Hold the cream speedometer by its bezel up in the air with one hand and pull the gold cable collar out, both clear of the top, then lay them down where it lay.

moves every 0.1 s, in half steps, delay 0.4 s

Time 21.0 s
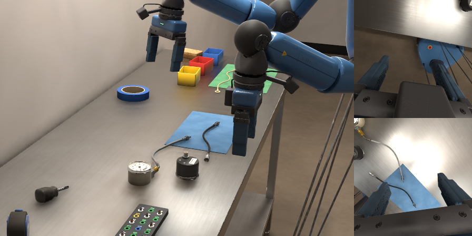C521 R493613646488599494433496574094e577578661 L540626541500600500529500596094e610593571

hold
R501502494499498502500 L492502505500506500500
R501508482496496502460 L479506511500516500500
R502518462495492504460 L457514525500530500500
R501528440490488508460 L432522538500544500500
R503536422487484511500 L412528549500554500500
R504542413484484514460 L401534555500556500500
R504546409483484516460 L396538559503556502500
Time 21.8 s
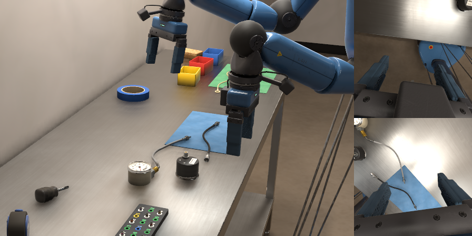C521 R494614643486599492431497573094e577578661 L537627543500600500537500593094e609593570

R504546409482486515500 L395538560510556503500
R506544410482486517500 L395538565520556505500
R506544410482484517500 L396538568531556507500
R505542414485484517500 L403534563536554510500
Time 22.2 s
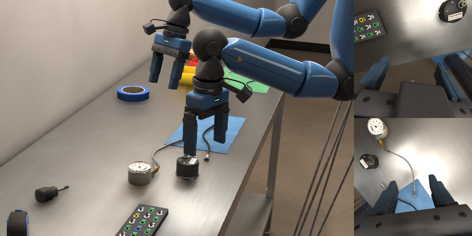C521 R494623626480596480424497565054e582580657 L517634554500600500571500571094e597594566

R504536425488486516500 L416528554538552514500
R503526445490490513500 L437518541536544515500
R502516466494492510500 L460510527527532514500
R501508482 L479504515515518509500
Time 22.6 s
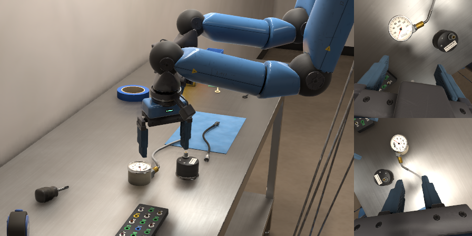C521 R495633606472590466417495556035e587583654 L495643569500599517594494535094e577592564

hold
hold
hold
L500502500
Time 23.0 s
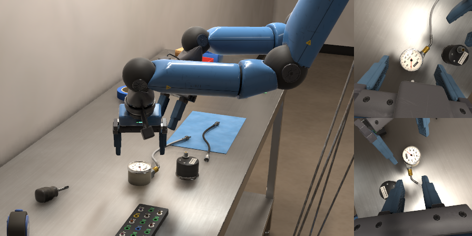C521 R496639595467585459414491550035e589583651 L482647577499592539600499504094e562587562

L500512500
L501524503
L502536504
L503544507
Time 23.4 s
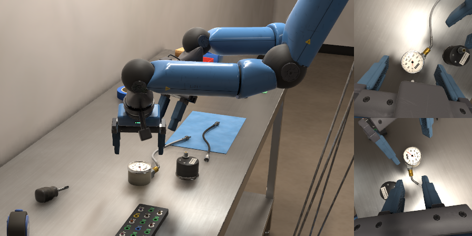C521 R496638595467585458414491550035e589583651 L482647577499592539600500504094e562587562

L503542507
L501534505
L501524503
L501514503
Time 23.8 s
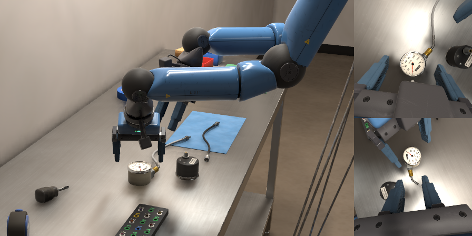C521 R496638595467585458414491550035e589583651 L482653578499592540600500504094e562587562

hold
hold
L502500501499502502460
L503500499500502500460
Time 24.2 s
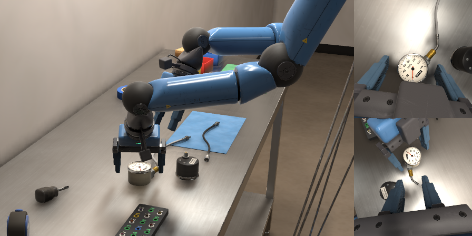C521 R496638595467585458414491550035e589583651 L482660579499592540600500504094e560586562

L501500498500500500460
L498500499500500500460
L500500500500500500460
L500498500500500500460
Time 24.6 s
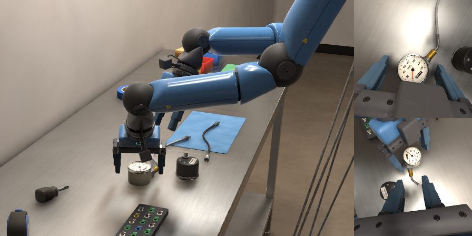C521 R496638595467585458414491550035e589583651 L482661579499592539600500503094e560586562

L500498500500500500490
L500498500500500500490
L500498500502500501490
hold
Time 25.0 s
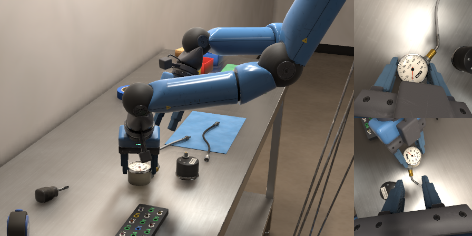C521 R496638595467585458414491550035e589583651 L482661579499592539600500503059e560586562

L502498501500500500500
hold
hold
hold
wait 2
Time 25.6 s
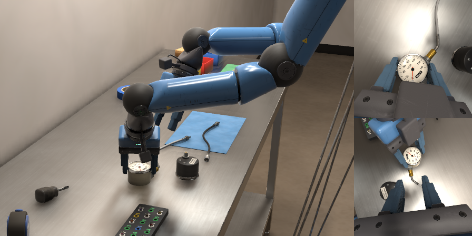C521 R496638595467585458414491550035e589583651 L482661579499592540600500503059e560586562

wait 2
L500480500
L500458500
L500434500
L502416501
L503424499
L503446499
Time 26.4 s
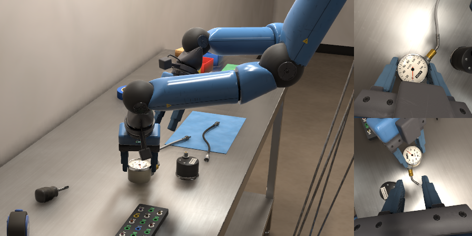C521 R496638595467585458414491550035e589583651 L482658579498592540600500503059e561586562

L500472500
hold
hold
hold
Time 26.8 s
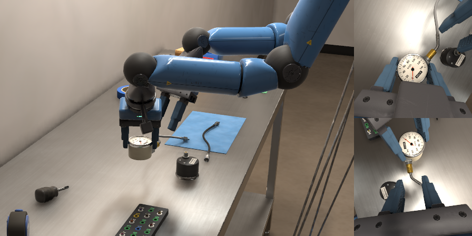C521 R496638595467585458414491550035e589583651 L483642579498592539600501503059e563588563

R500504493497498501500
R496510484497496501500
R490516478500496500500
R488520474500496500500
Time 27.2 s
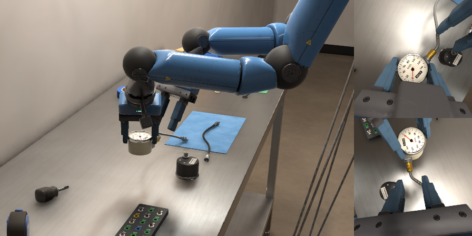C521 R496638595467585458414491550035e589583651 L482640579499592540600500503059e563587563

R487520476
R490518482
R495512490
R497506493
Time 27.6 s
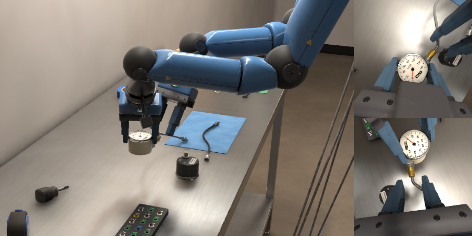C521 R494641591468584457413491548035e586581650 L483640579499592539600500503059e563587563

R499502497
hold
hold
R502500501500500500464
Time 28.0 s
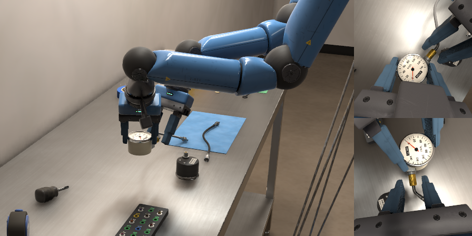C521 R492645588468584456412492547035e582578647 L482640579499592540600500503059e563587563

hold
hold
R500498500
hold
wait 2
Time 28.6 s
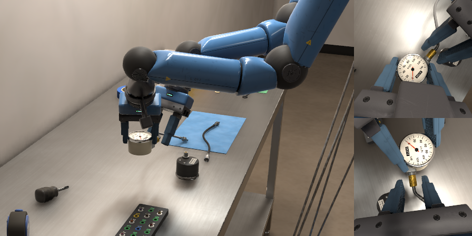C521 R492645587468584456412492548024e582578646 L482640579499592540600500503059e563587563

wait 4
R503500502
R504502505503500499500
R508506510504500498500
R512508514506500494500
R515514521510500492500
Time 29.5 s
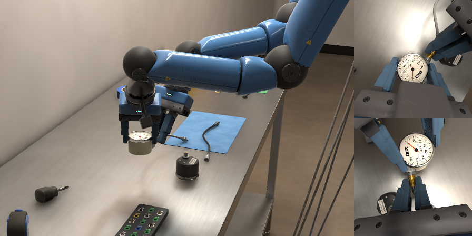C521 R492645588468584456412492548013e581578646 L483640579499592540600500503059e563587563

R521518527511500493500
R523520531511500493500
R519512526
R510502518
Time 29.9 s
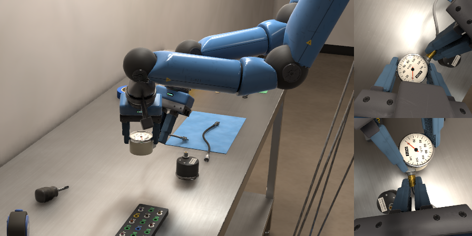C521 R493646589470586459412492547013e582578647 L483641580499591540600499503059e563588563

R509502512
hold
hold
hold
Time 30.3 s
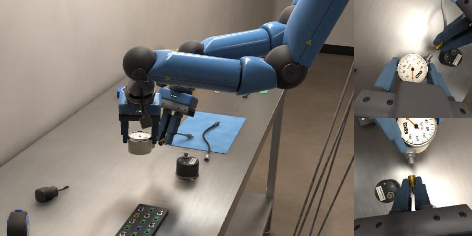C521 R497649595473589463412492547013e585580649 L482640579499592540600500503059e563587563

hold
hold
hold
hold
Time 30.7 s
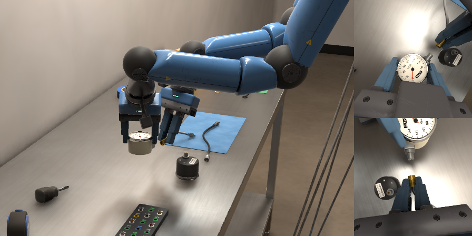C521 R497649595473589463412492547013e585581649 L482640579499592540600500503059e563587563

R500506500501500498500 L500510500
R499518502 L500524500
R498536503502500497500 L500540500
R497548505 L500552500
R495548504500500496500 L502554501
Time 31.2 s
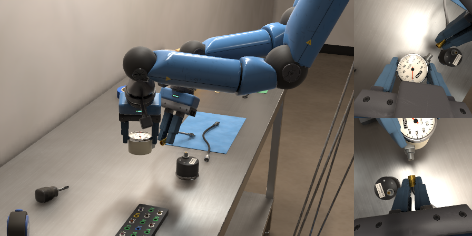C521 R497649595473589463412493547013e585580649 L483641579499592540600500503059e563587563

R498542503501500494500 L502548501
R499534502 L500538500
R499526502501500498500 L500530500
R501516503501500498500 L500518500
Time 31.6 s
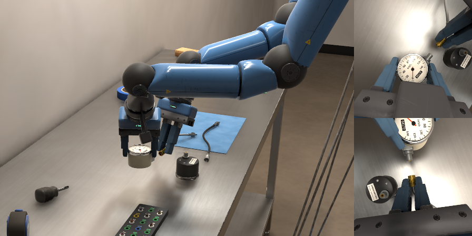C521 R497658596475590464412494547013e581578648 L482651579499592540600500503059e562587562

R501510503501500498515 L502512501500500500525
hold
hold
hold
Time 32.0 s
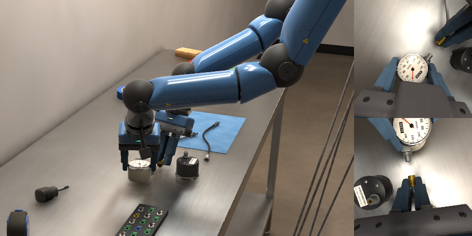C521 R496665596478591465412497547013e574572645 L482659579499592540600500503059e561586562

hold
hold
hold
hold
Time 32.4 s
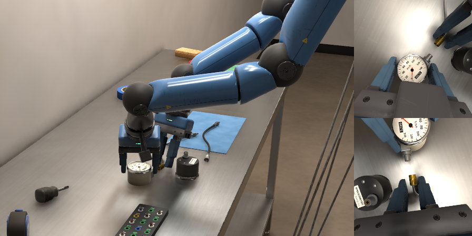C521 R496666596478591465412497547028e571569644 L482660579499592540600500503073e560586562

hold
R502486501 L502488497
R504468505 L501474494
R510452515 L500460484
R514442523 L501450475
R520436529 L502444466
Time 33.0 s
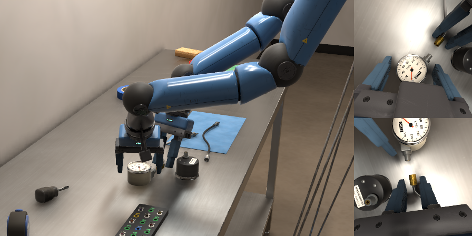C521 R496664596478591465412497547028e573571645 L483659579499592540600500503084e561586562

R522428532 L502438459
R521432534 L501442461
R517448527 L500456469
R511468516 L501474479
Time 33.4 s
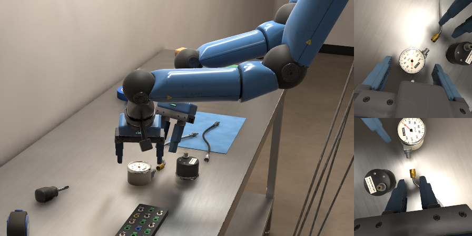C521 R498654600478591465412497547028e581578649 L483651575499592540600500503084e562587562

hold
hold
R500500500 L500500500
L500498500
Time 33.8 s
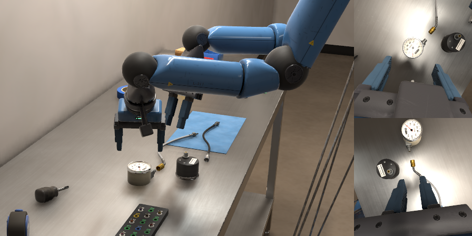C521 R503641606478591465412496547028e590585655 L483640567498592540600500503084e562587559

hold
hold
hold
hold
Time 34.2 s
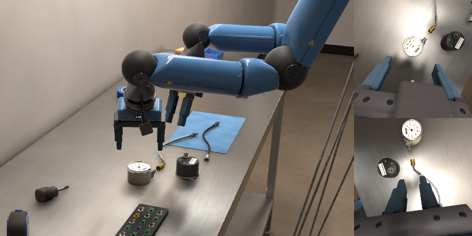C521 R503641607478591465412497547028e591585655 L483639566499592540600500503084e562587559

hold
hold
hold
hold
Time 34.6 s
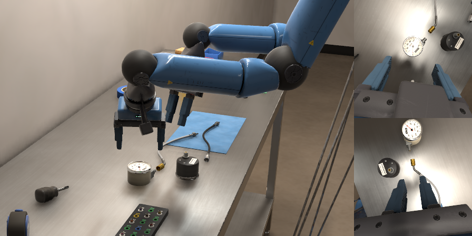C521 R503641607478591465412497547028e591585655 L483639566499592540600500503084e562587559

hold
hold
hold
hold
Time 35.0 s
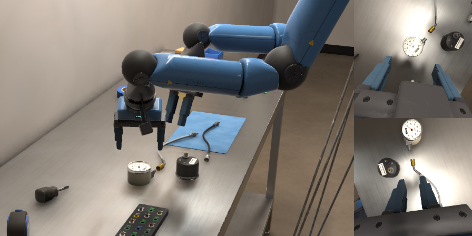C521 R503641607478591465412497547028e591585655 L483639566499592540600500503084e562587559

done
